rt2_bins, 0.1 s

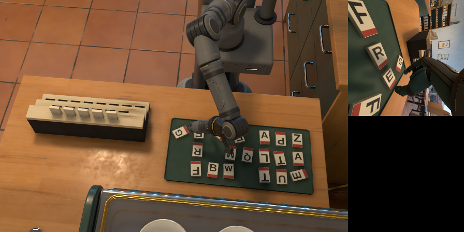R 457 -70 56, -53 -1 -85, 2 -100 0, 24, tips 12 14 104, 13 65 105, 6 36 62. Base. Camera 1171 -79 1334, -51 -6 -86, -10 99 -1

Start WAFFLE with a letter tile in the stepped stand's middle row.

0 128 128 127 128 129 128 180 128 128 128 128 128 128 128 128 128 128 128 128
